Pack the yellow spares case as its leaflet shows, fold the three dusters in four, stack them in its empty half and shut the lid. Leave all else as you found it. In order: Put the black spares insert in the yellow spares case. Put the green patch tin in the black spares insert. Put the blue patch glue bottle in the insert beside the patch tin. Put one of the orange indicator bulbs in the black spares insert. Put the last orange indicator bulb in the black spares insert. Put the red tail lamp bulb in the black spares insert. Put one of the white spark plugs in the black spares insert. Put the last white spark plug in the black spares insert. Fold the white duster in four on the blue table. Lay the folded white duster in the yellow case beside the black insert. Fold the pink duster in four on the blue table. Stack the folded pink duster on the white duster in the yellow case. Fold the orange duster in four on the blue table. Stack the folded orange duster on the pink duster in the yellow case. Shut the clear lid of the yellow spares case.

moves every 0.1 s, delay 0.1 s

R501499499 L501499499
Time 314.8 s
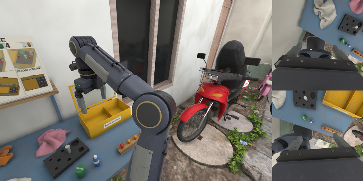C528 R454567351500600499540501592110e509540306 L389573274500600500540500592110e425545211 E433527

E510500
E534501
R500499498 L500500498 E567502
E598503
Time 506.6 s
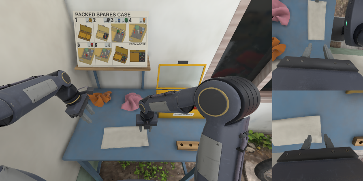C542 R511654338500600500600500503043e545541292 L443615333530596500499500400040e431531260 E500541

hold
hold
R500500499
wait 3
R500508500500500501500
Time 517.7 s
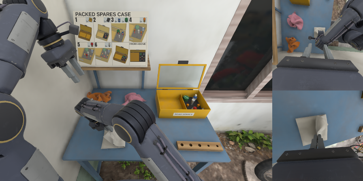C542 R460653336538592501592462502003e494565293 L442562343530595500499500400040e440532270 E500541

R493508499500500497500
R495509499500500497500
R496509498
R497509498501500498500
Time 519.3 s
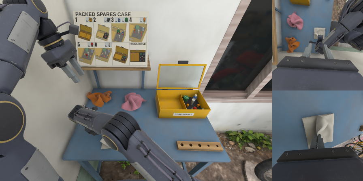C542 R455661335547589501588453502003e486576293 L442562342530595500499500400040e440532270 E500541

hold
L501499499
R500500499
R499502499500500498500
R499504499500500496500
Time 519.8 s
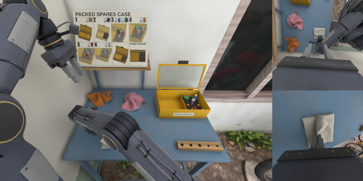C542 R455662335548588501588452502003e485577293 L442562342530595500499500400040e440532270 E500541

R499504499500500496500
R499504499500500496500
R499504499501500496500
R499504499501500496500
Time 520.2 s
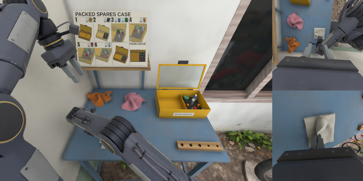C542 R454664335553585501585447502003e482583293 L442562342530595500499500400040e440532270 E500541

R499504498500500496500
R500504499500500496500
R500504499500500496500
R500503499500500496500
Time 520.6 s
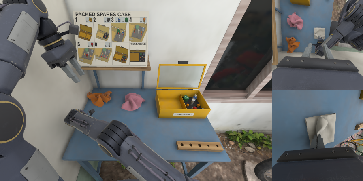C542 R453666335558581501581442502003e480589293 L442562342530595500499500400040e440532270 E500541

R501502499
hold
hold
hold
R501497499500500502511
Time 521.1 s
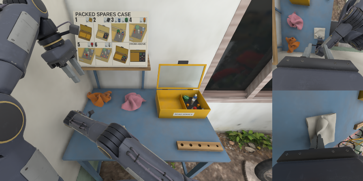C542 R453666335560580501580440502003e479591293 L442562342530595500499500400040e440532270 E500541

R501495499500500505517
R500496499500500506500
R499497499500500506500
R497499499500500507500
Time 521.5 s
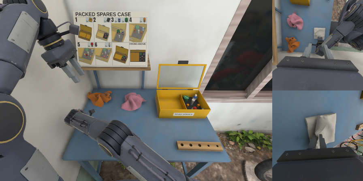C542 R453665335554584501584446502020e482585293 L442562342530595500499500400040e440532270 E500541

R494499499500500507500
R494499500500500506500
R494499500500500507500
R493500499500500507500
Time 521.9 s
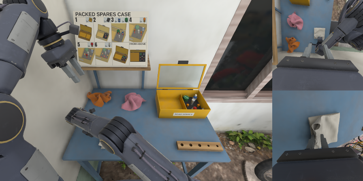C542 R450665335546589501589454502020e484581294 L442562342530595500499500400040e440532270 E500541

R493501499500500507500
R494501499500500507500
R494500499500500506500
R494500499500500506500
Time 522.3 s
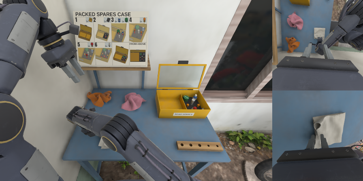C542 R447666335536593501593464502020e486579294 L442562342530595500499500400040e440532270 E500541

R493500499500500507500
R493500499500500507500
R494499499500500507503
R497491499500500507500
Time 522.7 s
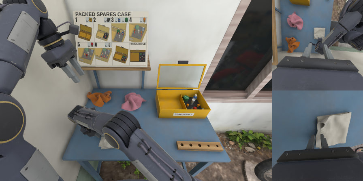C542 R444666335527596501596473502020e488576295 L442562342530595500499500400040e440532270 E500541

R499483499500500507505
R500479499499500507500
R501479499499500506504
R508481500500500506500
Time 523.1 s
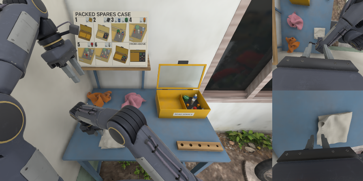C542 R443659335517599500599483502029e493568295 L442562342530595500499500400040e440532270 E500541

R516482500500500506503
R520481501500500507500
R520482501500500507503
R520482501500500506500
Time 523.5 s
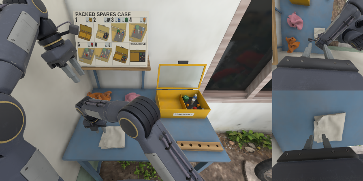C542 R449651336507600501600493502035e505557295 L442562342530595500499500400040e440532270 E500541

R518484501500500506500
R511490500
hold
R501499499
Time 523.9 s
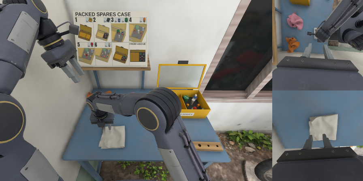C542 R455646336500600501600500502035e511552294 L442562342530595500499500400040e439532270 E500541

hold
hold
hold
R511506499499499502500
R521514499499499504503
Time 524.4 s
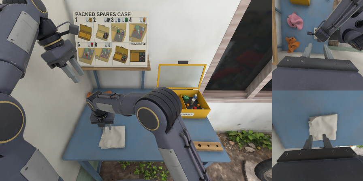C542 R455646336500600500600500502035e513551295 L442562342530595500499500400040e440532270 E500541

R525516500500499505500
R525516500500499505504
R525516500500499505500
R525516499500499505505
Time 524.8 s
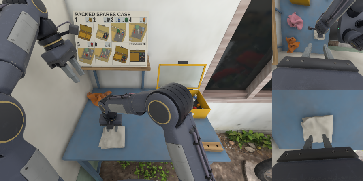C542 R466654337493600500600507504039e521549297 L442562342530595500499500400040e440532270 E500541

R525517499499498505500
R522515500499499504500
R514512499500500502500
R505509499
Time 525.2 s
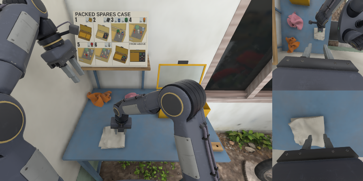C542 R476661337486599499599514505040e528549301 L442562342530595500499500400040e439532270 E500541

R502509499
R501509499
R501509499
R501508499
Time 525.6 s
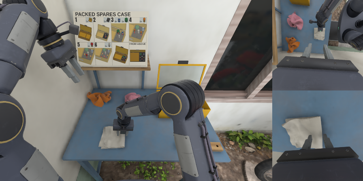C542 R476665336486599499599514505040e527551302 L442562342530595500499500400040e440532270 E500541

R501507499
R501505499
R501504500
R501503500
